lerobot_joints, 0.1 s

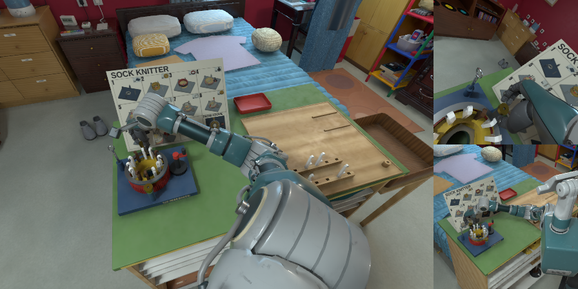R joints 18 48 -9 97 34 -73 28, 568 -380 98, 1 1 -100, 96 -26 1, 30, tips 15 24 125, 23 69 125, 6 70 125, -10 41 64, -21 38 58. Torso joints 708. Base. Head -60 48. Camera 92 -73 648, 34 -58 -74, -87 -50 0
{"j1.pos": 18.4, "j2.pos": 47.6, "j3.pos": -8.9, "j4.pos": 97.4, "j5.pos": 34.0, "j6.pos": -72.7, "j7.pos": 27.6, "grip.pos": 32, "thumb_x.pos": 15.1, "thumb_y.pos": 24.3, "thumb_z.pos": 124.8, "index_x.pos": 23.3, "index_y.pos": 69.3, "index_z.pos": 125.2, "middle_x.pos": 5.7, "middle_y.pos": 70.0, "middle_z.pos": 125.3, "ring_x.pos": -9.5, "ring_y.pos": 40.9, "ring_z.pos": 63.8, "little_x.pos": -21.2, "little_y.pos": 38.2, "little_z.pos": 58.2, "t1.pos": 707.6, "forward.pos": 0.0, "left.pos": 0.0, "turn_left.pos": 0.0, "pan.pos": -60.0, "tilt.pos": 47.7}

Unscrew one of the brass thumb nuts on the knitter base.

{"j1.pos": 18.5, "j2.pos": 47.7, "j3.pos": -9.1, "j4.pos": 97.3, "j5.pos": 34.0, "j6.pos": -72.8, "j7.pos": 27.4, "grip.pos": 30, "thumb_x.pos": 15.1, "thumb_y.pos": 27.8, "thumb_z.pos": 124.3, "index_x.pos": 23.3, "index_y.pos": 67.4, "index_z.pos": 125.2, "middle_x.pos": 6.7, "middle_y.pos": 67.0, "middle_z.pos": 125.3, "ring_x.pos": -10.5, "ring_y.pos": 41.0, "ring_z.pos": 65.2, "little_x.pos": -21.1, "little_y.pos": 39.1, "little_z.pos": 58.7, "t1.pos": 707.7, "forward.pos": 0.0, "left.pos": -0.1, "turn_left.pos": 0.0, "pan.pos": -60.0, "tilt.pos": 47.7}
